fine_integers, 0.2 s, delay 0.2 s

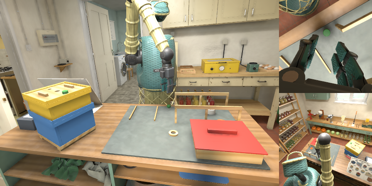R 514 60 154, 0 0 -100, 79 61 0, 43. Base. Camera 1518 -21 497, -94 -10 -34, -8 99 -7
51359,6049,15441,-13847,-28155,36,4275,0,0,0

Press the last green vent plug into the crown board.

51450,6044,10522,-13885,-28222,87,4275,3,7,0
